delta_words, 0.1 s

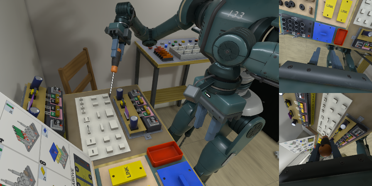R -74 310 716, -9 73 -68, 45 64 62, 32. L 178 318 328, 0 100 0, -35 0 94, 34. Base. Camera 534, 4 56 83, 100 -6 0

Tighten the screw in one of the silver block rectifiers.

R right 8 up 6 tipaway 6 ccw 6 tipleft 2 close 13 L right 0 B500500500
